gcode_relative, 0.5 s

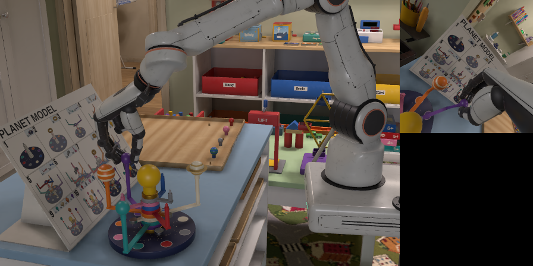R 629 246 149, -4 -20 -98, 98 -18 -1, 19, tips 21 45 177, 34 85 178, 8 86 178, -15 61 80, -31 59 72. Base. Camera 268 1311 590, 16 -93 -33, -99 -16 -2

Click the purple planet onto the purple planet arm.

G91 G1 X-0.7 Y0.1 Z0.7 A0.0 B0.0 C0.0 S31.0
M100 (thumb) 0.6 -11.1 1.2
M100 (index) 0.8 11.1 0.9
M100 (middle) 0.1 9.3 0.4
M100 (ring) 0.3 -3.5 4.4
M100 (little) 0.4 -1.9 3.0
